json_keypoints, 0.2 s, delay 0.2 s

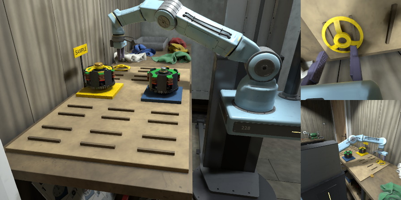R -181 -639 83, 0 0 -100, 100 -1 0, 50. Base. Camera 919 -283 343, -90 -15 -41, -17 99 0
{"arm": {"points": [-180.5, -639.6, 203.0, -215.5, -638.7, 83.0, -145.8, -639.4, 82.9]}, "base": [0.0, 0.0, 0.000]}

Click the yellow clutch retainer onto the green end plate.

{"arm": {"points": [-178.8, -640.3, 182.8, -213.8, -639.8, 62.8, -144.1, -639.9, 62.7]}, "base": [-0.2, 0.0, 0.000]}
